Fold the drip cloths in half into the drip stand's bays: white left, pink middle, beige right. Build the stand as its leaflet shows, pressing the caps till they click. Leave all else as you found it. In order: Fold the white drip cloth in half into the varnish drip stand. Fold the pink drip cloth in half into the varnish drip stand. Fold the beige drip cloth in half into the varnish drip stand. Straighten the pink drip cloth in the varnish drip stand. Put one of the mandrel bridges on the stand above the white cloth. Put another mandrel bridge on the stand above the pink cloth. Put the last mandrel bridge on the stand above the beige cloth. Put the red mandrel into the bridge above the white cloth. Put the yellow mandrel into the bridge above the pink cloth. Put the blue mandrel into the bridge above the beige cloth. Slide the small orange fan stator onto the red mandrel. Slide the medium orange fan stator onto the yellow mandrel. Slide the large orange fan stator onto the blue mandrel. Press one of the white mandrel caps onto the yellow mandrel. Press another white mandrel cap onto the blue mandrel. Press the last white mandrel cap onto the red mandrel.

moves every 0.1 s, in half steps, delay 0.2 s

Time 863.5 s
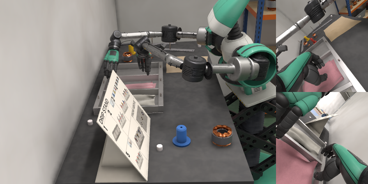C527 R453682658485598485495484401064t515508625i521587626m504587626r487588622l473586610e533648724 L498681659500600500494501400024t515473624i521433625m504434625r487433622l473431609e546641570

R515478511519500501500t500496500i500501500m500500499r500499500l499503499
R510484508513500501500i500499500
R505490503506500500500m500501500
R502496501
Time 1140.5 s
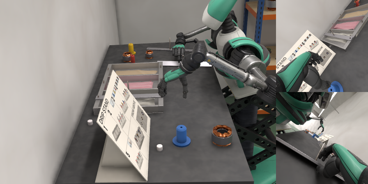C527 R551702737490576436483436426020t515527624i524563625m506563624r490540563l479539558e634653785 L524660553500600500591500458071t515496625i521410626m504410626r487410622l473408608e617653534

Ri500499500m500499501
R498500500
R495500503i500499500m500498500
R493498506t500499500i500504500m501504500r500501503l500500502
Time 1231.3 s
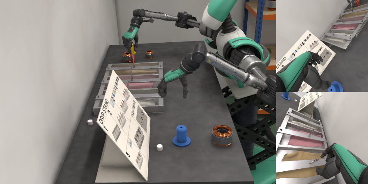C527 R477670716500600500442500419020t515522625i515572626m506544574r490540566l479539559e560647775 L524660553500600500591500458071t515496625i521410626m504410626r487410622l473408608e617653534

R495512584500518500500t500499500i500500499
R494522580500518500500t500494500i500505500
R493528576500518500500t500499500i500501500e529502517
R493528562500514500500t500494500i500506500
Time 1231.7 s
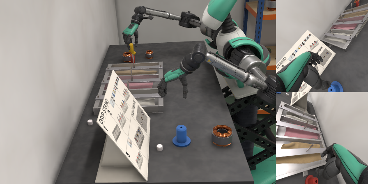C527 R476671734500600500432500426026t515518625i515575625m506544574r490540566l479539559e566648779 L524660553500600500591500458071t515496625i521410626m504410626r487410622l473408608e617653534

R496522542500510500500t500490500i500510500
R499514521t500489500i500511500
hold
hold
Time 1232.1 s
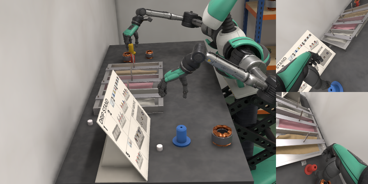C527 R475677746500600500426500433043t515507625i515586626m506544574r490540566l479539559e571649782 L524660553500600500591500458071t515496625i521410626m504410626r487410622l473408608e617653534

hold
R500498500
Rt500498500i501503500m500500504
Rt500493500i504508500m499504522
Rt500488500i506511500m499526543
Rt500487498i506510499m500551543
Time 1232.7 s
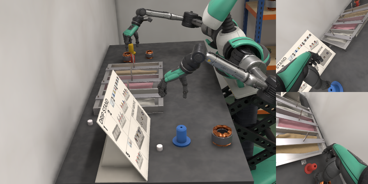C527 R475676746500600500426500433049t515503625i516591626m506543577r490540566l479539559e570649782 L524660553500600500591500458071t515496625i521410626m504410626r487410622l473408608e617653534

Ri505508498m501555525
Rm501534506
Rt501498500m501516500
hold
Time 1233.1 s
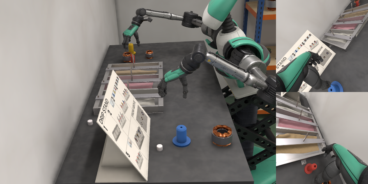C527 R475676746500600500426500433096t515489623i523604624m506597626r490540566l479539559e570649782 L524660553500600500591500458071t515496625i521410626m504410626r487410622l473408608e617653534

hold
hold
R500504500t500503501i500493502m500497500
R500508502t500507502i500490502m500493500
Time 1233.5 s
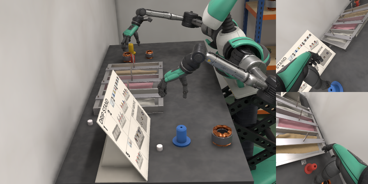C527 R475676746500600500426500433096t515488623i524605624m506606625r490540566l479539559e570649782 L524660553500600500591500458071t515496625i521410626m504410626r487410622l473408608e617653534

R499512504t500511501i500492501m500489500
R500514506t499512501i500496500m500489500
R500518506i500497500m500495500
R499518504502500500500t500502500i500496500m500495500
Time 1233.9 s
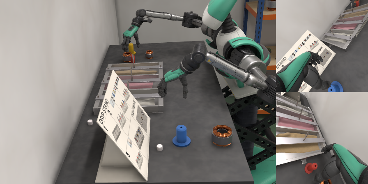C527 R475679747500600500426500433081t515499625i524595626m506595625r490540566l479539559e571649782 L524660553500600500591500458071t515496625i521410626m504410626r487410622l473408608e617653534

R501518504t500502500i500496500m500495500
R501518504t500505500i500494500m500495500
R500518502t500508500i500496500m500495500
R500518500t500504500i500494500m500495500
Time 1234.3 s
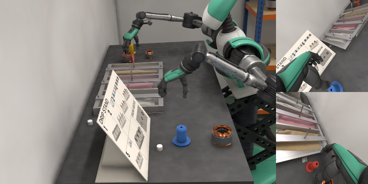C527 R475682748500600501426501433073t515503625i524591626m506589625r490540566l479539559e571650782 L524660553500600500591500458071t515496625i521410626m504410626r487410622l473408608e617653534

R500518500m500495500
R500518502t500504500i500494500m500495500
R500518502t500508500m500495500
R500518500t500509500i500495500m500495500
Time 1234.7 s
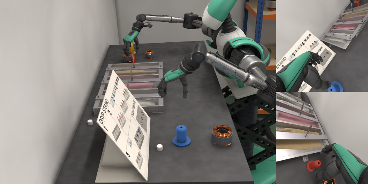C527 R475687748500600501426501433059t515509625i524584626m506583625r490540566l479539559e572651783 L524660553500600500591500458071t515496625i521410626m504410626r487410622l473408608e617653534

R500518498t500502500i500495500m500495500
R500518500i500499500m500499500
R500518500t500504499i500498499m500497499r500500499
R500518500t500502500i500498500m500499500r500500499
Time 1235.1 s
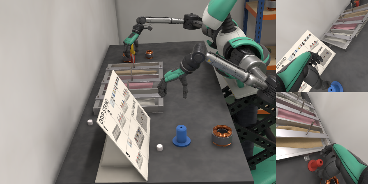C527 R474691748500600501426501433048t515515625i524578626m506577625r490540566l479539559e572652783 L524660553500600500591500458071t515496625i521410626m504410626r487410622l473408608e617653534

R502514500t500502499m500498500
R500510500m500501500r500500501
hold
R500502500m500501500
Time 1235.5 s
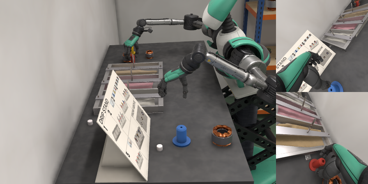C527 R475694748500600501426501433043t515517624i523576626m506576625r490540566l479539559e573653783 L524660553500600500591500458071t515496625i521410626m504410626r487410622l473408608e617653534

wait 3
Ri500499500
Rt500505500i500497500m500498500r500500499
Rt500502501
Rt500503500
Rt501509499i500494499m500495499r500500498l500500498
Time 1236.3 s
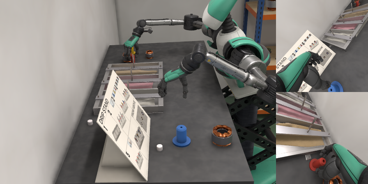C527 R474695748500600501426501433040t515520624i523574626m506576625r490540566l479539559e573653783 L524660553500600500591500458071t515496625i521410626m504410626r487410622l473408608e617653534

Rt500501500i500499500m500498500r500500501l500500501
Rt500502500i500495500m500496500r500500501l500500501
Rt499502501m500496501
hold
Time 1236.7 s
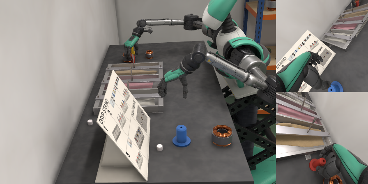C527 R474695748500600501426501433032t516524624i523571625m506572625r490540566l478539559e573653783 L524660553500600500591500458071t515496625i521410626m504410626r487410622l473408608e617653534

Rt500501500m500499500
Rt501507498i500496499m500496499r500500498l501500499
Rt500501500i501500500m500499500r499500500l501500500
Rt500503500i500496500m500495500r500500501
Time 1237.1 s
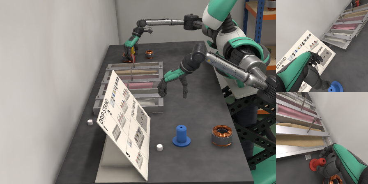C527 R474695748500600501426501433024t515527624i523566625m506568625r490540566l479539559e573653783 L524660553500600500591500458071t515496625i521410626m504410626r487410622l473408608e617653534

Rt500497500i500501500m500496500r500500501
Rt500498500m500495500
Rt500505499i500499499m500499499
Rt501512498i499494499m500497498r500500497l500500498
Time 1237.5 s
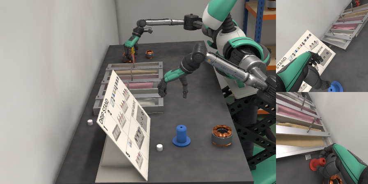C527 R474695748500600501426501433024t515526624i524566625m506564625r490540566l479539560e573653783 L524660553500600500591500458071t515496625i521410626m504410626r487410622l473408608e617653534

hold
Rt500507498m500496498r500500497l501500497
Rt500508498m500495498r500500497
Rt500510497i499495499m500494498r500500497l501500497
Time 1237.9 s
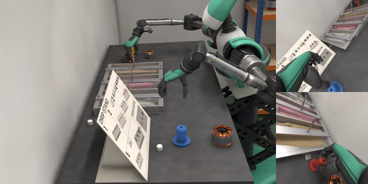C527 R475695748500600501426501433020t516529624i523564625m506564625r490540564l479539558e573653783 L524660553500600500591500458071t515496625i521410626m504410626r487410622l473408608e617653534

Rr500500497
Rt501511497r500500497l500500498
Rr500501497l500500498
hold
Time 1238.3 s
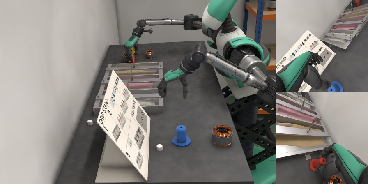C527 R474695748500600501426501433019t515529624i523564625m506564625r490540560l479539554e573653783 L524660553500600500591500458071t515496625i521410626m504410626r487410622l473408608e617653534

Rr500501498l500501498
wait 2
R500492500r499501499l500501499
R500486500
R502478500
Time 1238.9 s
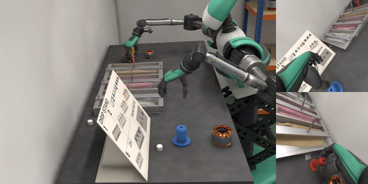C527 R475695748500600501426501433019t515529624i523564625m506564625r490541557l479540552e572653783 L524660553500600500591500458071t515496625i521410626m504410626r487410622l473408608e617653534

R502474500i500494498r500502499l500501500
R500474500
R500482500
R500490500
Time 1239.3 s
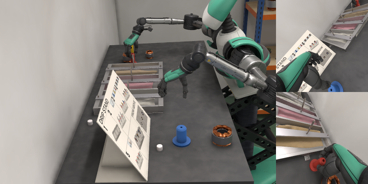C527 R475691748500600501426501433019t515529624i523564625m506564625r490542556l478541551e572653783 L524660553500600500591500458071t515496625i521410626m504410626r487410622l473408608e617653534

hold
hold
hold
R502496500
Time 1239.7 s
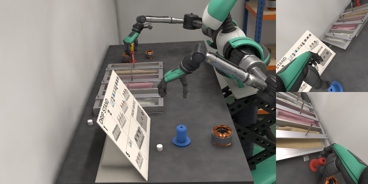C527 R474688748500600501426501433019t515529624i524563625m506564625r490543556l478542551e572652783 L524660553500600500591500458071t515496625i521410626m504410626r487410622l473408608e617653534

R502492500
R502484500
R501478498
R501470496
R503462495e498484499
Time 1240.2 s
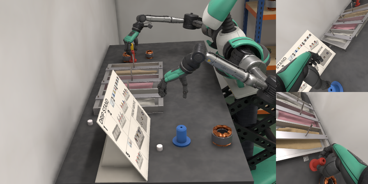C527 R475686748500600501426501433019t515529624i524563625m506564625r490543556l478542551e572652783 L524660553500600500591500458071t515496625i521410626m504410626r487410622l473408608e617653534

R504454493
R505446488
R507442478
R509438469
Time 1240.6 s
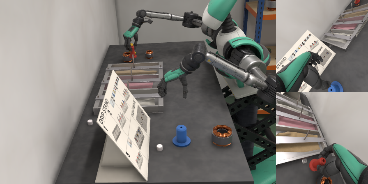C527 R475676746500600501426501433019t515529624i524563625m506564625r490543556l478542551e571649782 L524660553500600500591500458071t515496625i521410626m504410626r487410622l473408608e617653534

R509440456
R509444446
R509452438
R507462432498500500500
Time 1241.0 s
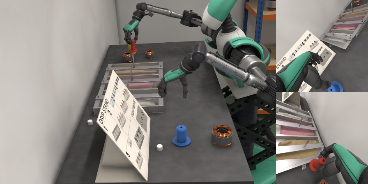C527 R477665739500600501426501433019t515529624i524563625m506564625r490543556l478542551e569646781 L524660553500600500591500458071t515496625i521410626m504410626r487410622l473408608e617653534

R503474425e480484485
R501484423498502500500
R499490422498504500500
R498492420498504500500
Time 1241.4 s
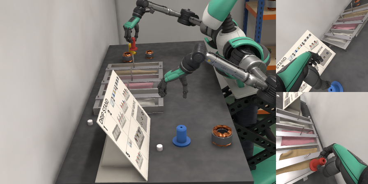C527 R478658724500600500426500433019t515529624i524563625m506564625r490543556l478542551e564643778 L524660553500600500591500458071t515496625i521410626m504410626r487410622l473408608e617653534

R496492420
R496494420498502500500
R496496420498504500500e469486469
R496498420e468484465
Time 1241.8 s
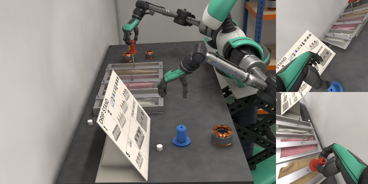C527 R477656704500600499424499435019t515529624i524563625m506564625r490543556l478542551e555641771 L524660553500600500591500458071t515496625i521410626m504410626r487410622l473408608e617653534

R497498422498502500500e468488463
R497498422e470492462
R496498420498502500500m500495499e468488457
R496500420
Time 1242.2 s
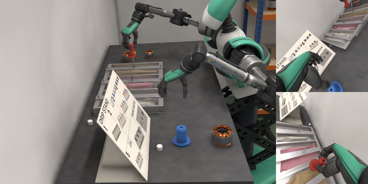C527 R477656689500600498422499437019t515529624i524563625m506564625r490543556l478542551e550639765 L524660553500600500591500458071t515496625i521410626m504410626r487410622l473408608e617653534

R496500420
R496498420
R496498420
R497500422e478486446
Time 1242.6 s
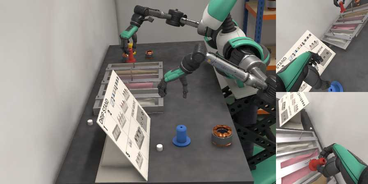C527 R476656672500600498422499437019t515529624i524563625m507564626r490543556l478542551e543636755 L524660553500600500591500458071t515496625i521410626m504410626r487410622l473408608e617653534

R495500423e479486441
R494498421t502511497i498494498e479488435
R496500420e484488436
R496500420t502512497i499493498m499494498
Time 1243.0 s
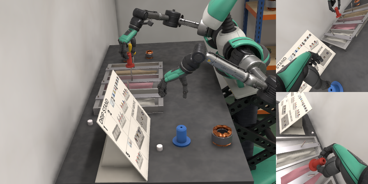C527 R474656653500600498422499437019t515529624i524563625m507564626r490543556l478542551e537633738 L524660553500600500591500458071t515496625i521410626m504410626r487410622l473408608e617653534

R495502425t501512497i499494498m499495498
R494504429t501513497i499493498m500494498
R496504437t501515496i499492498
R498506443t500513497i499493498m500495498
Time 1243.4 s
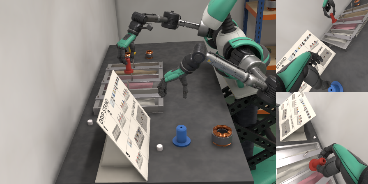C527 R473657638500600498422499437019t516529624i524563625m506563625r490543556l478542551e535632727 L524660553500600500591500458071t515496625i521410626m504410626r487410622l473408608e617653534

R496504452t500511497
R496504460t500510497i499494498m500495498
R498502468
R500502475t501511497m500496498
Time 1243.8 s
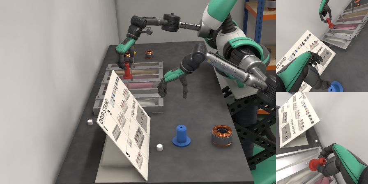C527 R472658627500600498422499437019t515529624i524563625m506564626r490543556l478542551e534632715 L524660553500600500591500458071t515496625i521410626m504410626r487410622l473408608e617653534

R500500484
R500500492
hold
hold
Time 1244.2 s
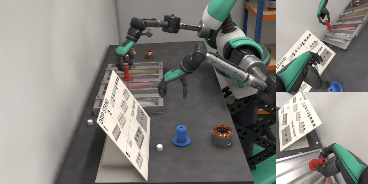C527 R472659622500600498422498438019t515529624i524563625m506564625r490543556l478542551e535632709 L524660553500600500591500458071t515496625i521410626m504410626r487410622l473408608e617653534

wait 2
R502500500502500500500
R504502501502500501500
R504502501502500501500
R502500501502500501500
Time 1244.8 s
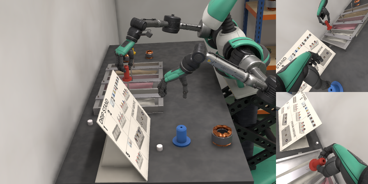C527 R472659621499600499422499438019t515529624i524563625m506564625r490543556l478542551e535632708 L524660553500600500591500458071t515496625i521410626m504410626r487410622l473408608e617653534

hold
R500500500
R500504500
R500506500
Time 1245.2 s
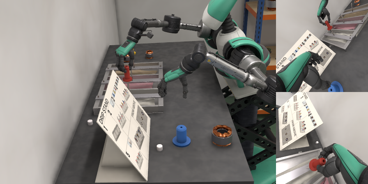C527 R473659622498600500422499437019t515529624i524563625m506564625r490543556l478542551e535632708 L524660553500600500591500458071t515496625i521410626m504410626r487410622l473408608e617653534

R500506502
R502506501
R502506500e500496502
R500506500
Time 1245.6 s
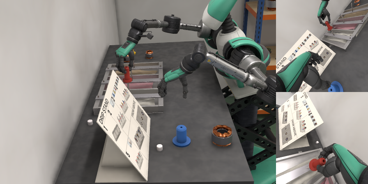C527 R473661622498600500422499437019t515529624i524563625m506564625r490543556l478542551e534633709 L524660553500600500591500458071t515496625i521410626m504410626r487410622l473408608e617653534

R500506500
R502508500
R500508500
R500510502
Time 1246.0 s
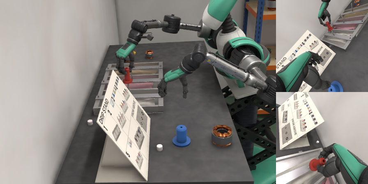C527 R473663622499600500422499437019t515529624i524563625m506564625r490543556l478542551e534633709 L524660553500600500591500458071t515496625i521410626m504410626r487410622l473408608e617653534

R500512502
R500512500
R500510500
R502510500
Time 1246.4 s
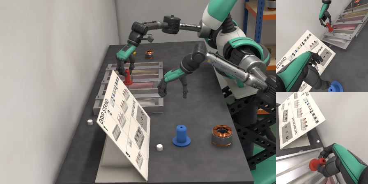C527 R473665622498600500422499437019t515529624i524563625m506564625r490543556l478542551e534634710 L524660553500600500591500458071t515496625i521410626m504410626r487410622l473408608e617653534

R500510500
R500508500
hold
hold
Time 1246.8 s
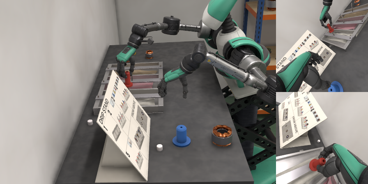C527 R473667622499600500422499437019t515529624i524563625m506564625r490543556l478542551e534635710 L524660553500600500591500458071t515496625i521410626m504410626r487410622l473408608e617653534

hold
R500500502
R500506502
R500510500
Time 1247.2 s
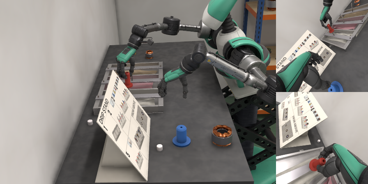C527 R473668622498600500422499437019t515529624i524563625m506564625r490543556l478542551e534635711 L524660553500600500591500458071t515496625i521410626m504410626r487410622l473408608e617653534

R502510500
R502510500
R500510500
R500510500
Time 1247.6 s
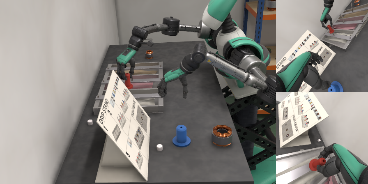C527 R473670622498600500422499437019t515529624i524563625m506564625r490543556l478542551e533636711 L524660553500600500591500458071t515496625i521410626m504410626r487410622l473408608e617653534

R502510500
R502510500
R500510500
R500512500
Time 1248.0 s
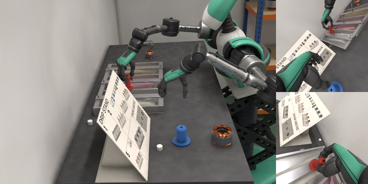C527 R473673622499600500422499437019t515529624i524563625m506564625r490543556l478542551e533638711 L524660553500600500591500458071t515496625i521410626m504410626r487410622l473408608e617653534

R500512500
R500510500
R500510502
R500510502
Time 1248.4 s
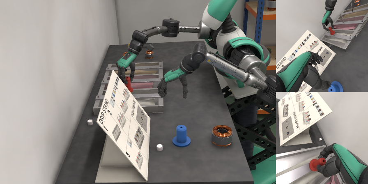C527 R473675622498600500422499437019t515529624i524563625m506564625r490543556l478542551e533639712 L524660553500600500591500458071t515496625i521410626m504410626r487410622l473408608e617653534

R500510500
R500510500
R502510500
R502510500e500498502
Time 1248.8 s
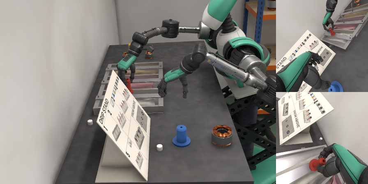C527 R473677622499600500422499437019t515529624i524563625m506564625r490543556l478542551e533640712 L524660553500600500591500458071t515496625i521410626m504410626r487410622l473408608e617653534

R500512500
R500510500
R500512500
R500510500
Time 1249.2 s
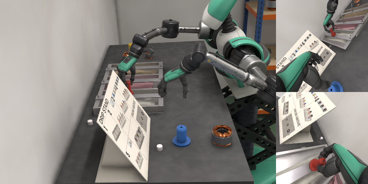C527 R473680622498600500422499437019t515529624i524563625m506564625r490543556l478542551e533640712 L524660553500600500591500458071t515496625i521410626m504410626r487410622l473408608e617653534

R500510500
R500508500
hold
Rt501512497i499494498m500496499
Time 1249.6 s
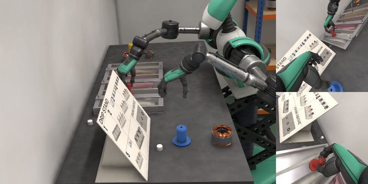C527 R473682622498600500422499437019t515529624i524563625m506564625r490543556l478542551e533642713 L524660553500600500591500458071t515496625i521410626m504410626r487410622l473408608e617653534

Rt501514496i499493498
Rt502515496i499492498m500495499
Rt501508498i499496499m500497499
Rt500499500i499500500m500500499
Ri500501500m500501500
Rt500498500i500502500m500502500
Rt500498500i500502500m500502500
Rt500497500i500503500m500503500
Rt500497500i500503500m500504500
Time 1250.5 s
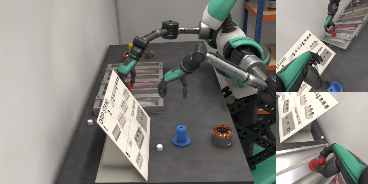C527 R473683622499600500422499437023t515527624i524565625m506566625r490543556l478542551e532642713 L524660553500600500591500458071t515496625i521410626m504410626r487410622l473408608e617653534

Ri500503500r500499502l500500503
Ri500503500m500502500r500498506l501498505
Rr500499504l501497506
Rt500495500i500506500m500505500r500498506l501498504
Rm500505500r500499505l500500502
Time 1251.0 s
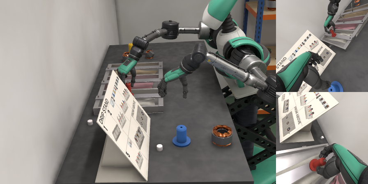C527 R473683622498600500422499437030t515524624i524569625m506570625r490542558l478541554e532642713 L524660553500600500591500458071t515496625i521410626m504410626r487410622l473408608e617653534

Rm500504500r500498503l500500502
Rt500498500r500500502
R502498501t500495500i500505500m500504500
R502494501m500504500
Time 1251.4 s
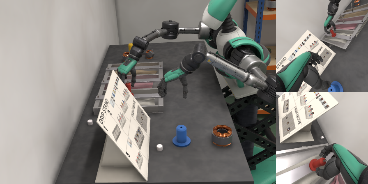C527 R473683622498600500422499437040t515519624i524575625m506575625r490540565l478539559e532642713 L524660553500600500591500458071t515496625i521410626m504410626r487410622l473408608e617653534

R500494500
hold
hold
hold
